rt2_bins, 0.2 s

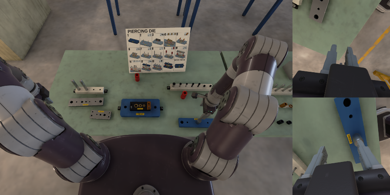R 339 -333 950, 0 0 -100, -98 19 -1, 72. L 329 480 1074, -1 0 -100, -96 -29 1, 23. Base. Head -1 61. Camera 8 0 1722, 48 -1 -88, -1 -100 0

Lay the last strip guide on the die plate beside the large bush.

0 115 88 123 128 128 117 61 128 128 128 128 128 128 193 128 128 128 128 128
